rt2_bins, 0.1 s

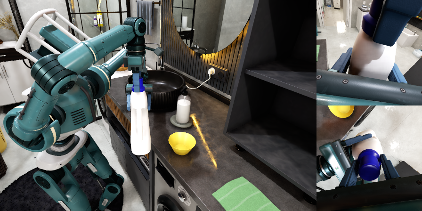R 386 -17 1312, 4 -10 -99, 23 -97 11, 49. L 392 -30 1232, 27 -94 -22, -96 -28 0, 68. Camera 612 -641 1621, -20 84 -51, 97 24 1

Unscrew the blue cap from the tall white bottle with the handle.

0 128 128 128 127 133 169 164 128 128 128 128 128 128 120
